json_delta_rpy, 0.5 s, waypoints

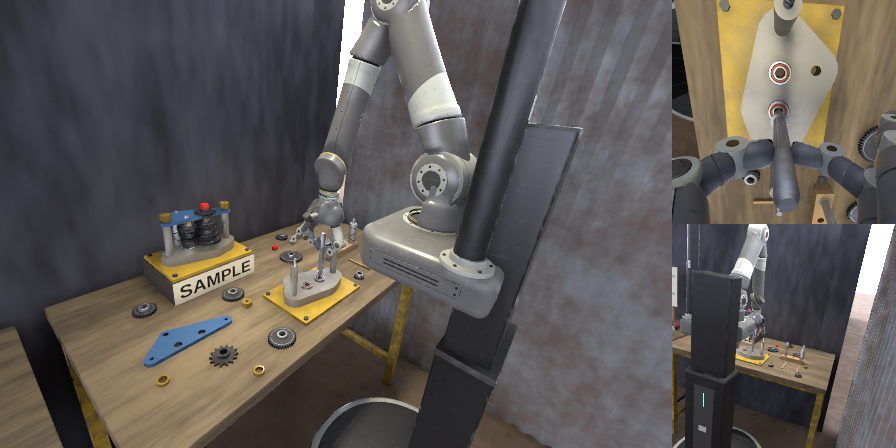R 392 2 150, 6 0 -100, 100 1 6, 11, tips 0 -20 158, 30 102 174, 0 15 160, -30 101 174. Base. Camera -159 665 589, 56 -74 -37, -77 -63 9

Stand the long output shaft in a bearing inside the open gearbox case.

{"arm": {"position": {"x": -0.9, "y": 1.8, "z": -12.7}, "grip": 0.00, "thumb": {"thumb_x": 0.0, "thumb_y": 6.7, "thumb_z": -3.2}, "index": {"index_x": 0.0, "index_y": 5.9, "index_z": -4.5}, "middle": {"middle_x": 0.0, "middle_y": -10.6, "middle_z": -5.5}, "ring": {"ring_x": 0.0, "ring_y": 0.4, "ring_z": -0.2}}}
